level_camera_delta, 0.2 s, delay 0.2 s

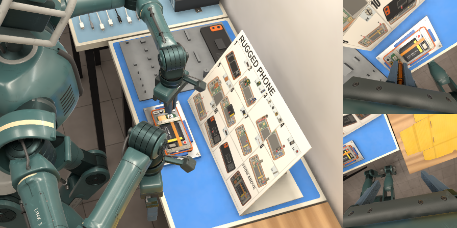R -23 1106 624, 0 100 0, 14 0 -99, 110. L 28 1273 1001, 0 100 0, -56 0 -83, 12. Base. Camera 1360, 2 79 61, 100 -2 0

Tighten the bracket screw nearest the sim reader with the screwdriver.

R500500500 L511499505500393500488
